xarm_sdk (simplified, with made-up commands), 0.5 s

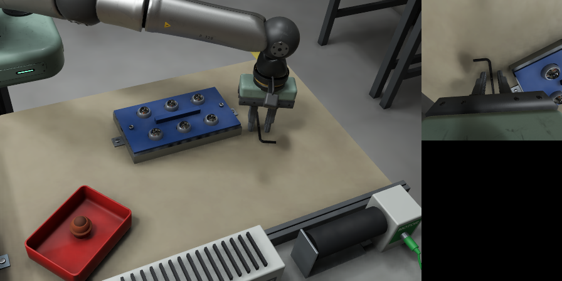R 527 536 15, 0 0 -100, -42 -91 0, 24. Camera 1154 51 751, -60 36 -71, 42 90 9
arm.set_servo_cartesian([526.6, 536.2, 14.7, -179.8, -0.1, -24.8])
arm.set_gripper_position(188)

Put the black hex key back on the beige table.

arm.set_servo_cartesian([512.9, 523.0, 85.2, -179.8, -0.1, -24.9])
